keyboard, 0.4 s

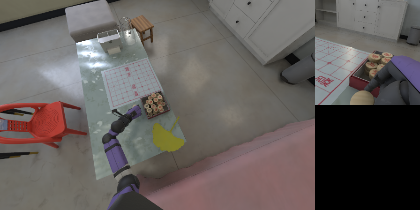R -172 759 278, -17 83 54, 87 -14 48, 16, tips 16 20 122, 15 71 123, 7 32 77, -8 29 70, -17 31 61. Base. Camera 815, 0 93 36, 100 0 0

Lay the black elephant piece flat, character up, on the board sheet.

> a20 r7 w10 k4 q13 l9 x15
